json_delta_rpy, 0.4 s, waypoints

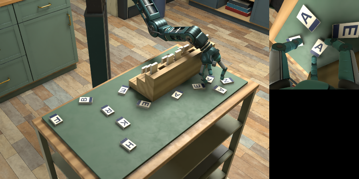R 508 -473 890, 23 -13 -96, -85 46 -26, 72, tips 0 -47 153, 37 21 153, -37 21 153. Base. Camera 135 -1668 1776, -1 78 -63, 100 1 0

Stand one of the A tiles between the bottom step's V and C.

{"arm": {"position": {"x": 0.0, "y": -0.1, "z": 0.2}, "rotation": {"roll": 0.0, "pitch": -0.1, "yaw": 0.0}, "grip": 0.34, "thumb": {"thumb_x": 0.0, "thumb_y": -0.2, "thumb_z": 0.0}, "index": {"index_x": -13.1, "index_y": -7.2, "index_z": 0.1}, "middle": {"middle_x": 16.3, "middle_y": -9.5, "middle_z": -0.6}}}
